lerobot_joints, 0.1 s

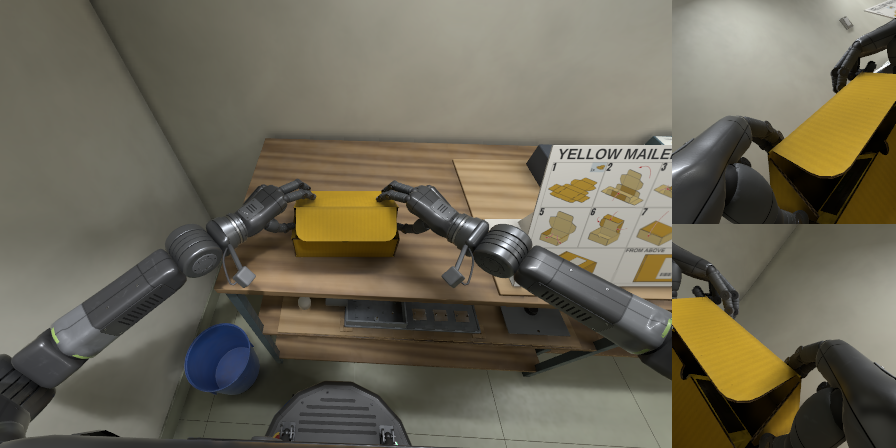R joints 32 55 -53 112 45 -5 12, 479 -108 937, 49 52 -70, 49 51 71, 59, tips 14 10 124, 23 86 125, 6 83 125, -10 41 65, -21 40 58. L joints 19 46 -37 116 44 -15 3, 474 95 938, 52 -48 -70, -51 48 -71, 67, tips 13 -10 125, 24 -91 125, 7 -91 125, -10 -40 66, -21 -40 60. Torso joints 316. Base. Head 2 50. Camera 79 2 1401, 62 2 -79, 3 -100 0
{"right_j1.pos": 31.5, "right_j2.pos": 55.1, "right_j3.pos": -53.1, "right_j4.pos": 112.3, "right_j5.pos": 44.5, "right_j6.pos": -4.5, "right_j7.pos": 11.8, "right_grip.pos": 62, "right_thumb_x.pos": 13.8, "right_thumb_y.pos": 10.2, "right_thumb_z.pos": 124.0, "right_index_x.pos": 23.1, "right_index_y.pos": 86.0, "right_index_z.pos": 125.4, "right_middle_x.pos": 6.3, "right_middle_y.pos": 83.3, "right_middle_z.pos": 124.7, "right_ring_x.pos": -9.7, "right_ring_y.pos": 40.7, "right_ring_z.pos": 64.7, "right_little_x.pos": -21.3, "right_little_y.pos": 39.7, "right_little_z.pos": 58.1, "left_j1.pos": 18.6, "left_j2.pos": 46.0, "left_j3.pos": -37.0, "left_j4.pos": 115.8, "left_j5.pos": 43.6, "left_j6.pos": -15.0, "left_j7.pos": 3.2, "left_grip.pos": 69, "left_thumb_x.pos": 13.1, "left_thumb_y.pos": -9.5, "left_thumb_z.pos": 124.5, "left_index_x.pos": 23.5, "left_index_y.pos": -91.1, "left_index_z.pos": 125.3, "left_middle_x.pos": 6.7, "left_middle_y.pos": -91.0, "left_middle_z.pos": 125.1, "left_ring_x.pos": -9.5, "left_ring_y.pos": -39.9, "left_ring_z.pos": 66.2, "left_little_x.pos": -21.5, "left_little_y.pos": -39.5, "left_little_z.pos": 59.7, "t1.pos": 316.4, "forward.pos": 0.0, "left.pos": 0.0, "turn_left.pos": 0.0, "pan.pos": 1.7, "tilt.pos": 50.5}

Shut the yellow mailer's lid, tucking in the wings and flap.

{"right_j1.pos": 32.9, "right_j2.pos": 55.4, "right_j3.pos": -51.0, "right_j4.pos": 116.5, "right_j5.pos": 44.8, "right_j6.pos": -15.8, "right_j7.pos": 13.9, "right_grip.pos": 69, "right_thumb_x.pos": 14.8, "right_thumb_y.pos": 4.2, "right_thumb_z.pos": 124.0, "right_index_x.pos": 24.2, "right_index_y.pos": 87.0, "right_index_z.pos": 125.4, "right_middle_x.pos": 6.3, "right_middle_y.pos": 88.3, "right_middle_z.pos": 124.7, "right_ring_x.pos": -9.7, "right_ring_y.pos": 40.7, "right_ring_z.pos": 65.7, "right_little_x.pos": -21.3, "right_little_y.pos": 38.7, "right_little_z.pos": 59.1, "left_j1.pos": 23.0, "left_j2.pos": 51.5, "left_j3.pos": -38.9, "left_j4.pos": 117.3, "left_j5.pos": 49.2, "left_j6.pos": -15.7, "left_j7.pos": 4.0, "left_grip.pos": 88, "left_thumb_x.pos": 18.1, "left_thumb_y.pos": 8.5, "left_thumb_z.pos": 122.5, "left_index_x.pos": 23.6, "left_index_y.pos": -91.5, "left_index_z.pos": 125.6, "left_middle_x.pos": 6.6, "left_middle_y.pos": -90.8, "left_middle_z.pos": 125.5, "left_ring_x.pos": -9.6, "left_ring_y.pos": -40.3, "left_ring_z.pos": 65.9, "left_little_x.pos": -21.2, "left_little_y.pos": -39.5, "left_little_z.pos": 58.9, "t1.pos": 316.2, "forward.pos": -0.1, "left.pos": 0.1, "turn_left.pos": 0.0, "pan.pos": 1.7, "tilt.pos": 50.4}
